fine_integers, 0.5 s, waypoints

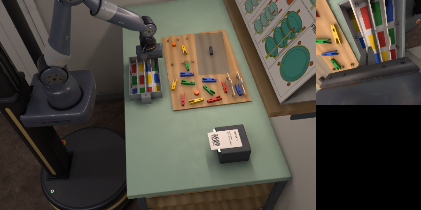R 453 108 913, 0 -5 -100, -100 -5 1, 2. Base. Camera 542 -936 1922, -5 63 -77, 100 -2 -8
45273,10767,91274,22548,-21342,465,225,0,0,0

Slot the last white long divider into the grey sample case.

45227,10982,90944,22637,-21421,255,25,0,0,0
